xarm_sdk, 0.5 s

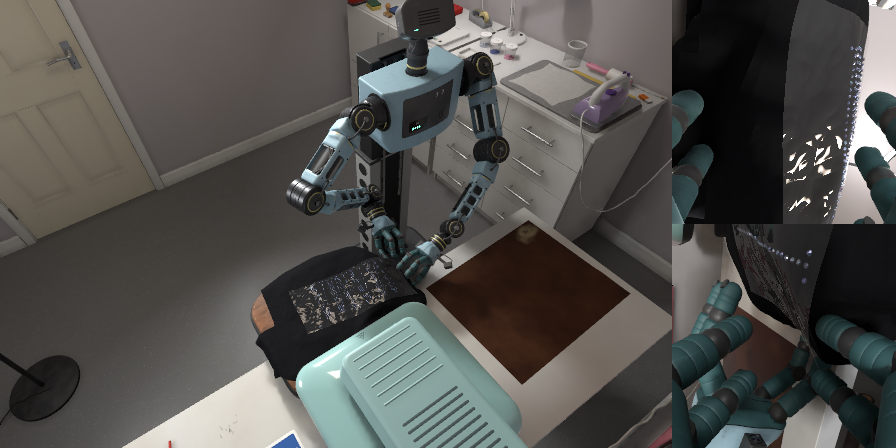R 301 -261 833, 89 -17 -42, -45 -17 -88, 34, tips 19 -25 131, 19 25 131, -19 25 131, -19 -25 131. L 376 -265 802, 12 -94 -31, 4 -31 95, 89, tips 19 53 131, 19 -53 131, -19 -53 132, -19 53 131. Camera 995 -825 1991, -59 31 -74, 53 85 -7
right.set_servo_cartesian([300.6, -261.3, 833.2, -115.8, -13.5, -94.6])
right.set_gripper_position(260)
right.move_thumb(18.6, -25.0, 131.1)
right.move_index(18.6, 25.4, 131.1)
right.move_middle(-18.6, 24.8, 131.3)
right.move_ring(-18.6, -25.0, 131.2)
left.set_servo_cartesian([376.5, -265.2, 802.5, 108.0, 0.1, 7.6])
left.set_gripper_position(680)
left.move_thumb(18.6, 52.8, 131.3)
left.move_index(18.6, -52.8, 131.1)
left.move_middle(-18.6, -53.0, 131.8)
left.move_ring(-18.6, 53.0, 131.0)

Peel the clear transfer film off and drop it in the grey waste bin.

right.set_servo_cartesian([301.2, -261.6, 832.8, -115.8, -13.4, -94.5])
right.set_gripper_position(256)
right.move_thumb(18.6, -24.6, 131.7)
right.move_index(18.6, 24.7, 130.8)
right.move_middle(-18.6, 25.5, 131.3)
right.move_ring(-18.6, -24.6, 131.2)
left.set_servo_cartesian([377.3, -264.3, 798.3, 108.2, 0.2, 7.7])
left.set_gripper_position(834)
left.move_thumb(18.6, 52.8, 131.2)
left.move_index(18.6, -72.8, 125.1)
left.move_middle(-18.6, -59.0, 129.9)
left.move_ring(-18.6, 53.3, 130.9)
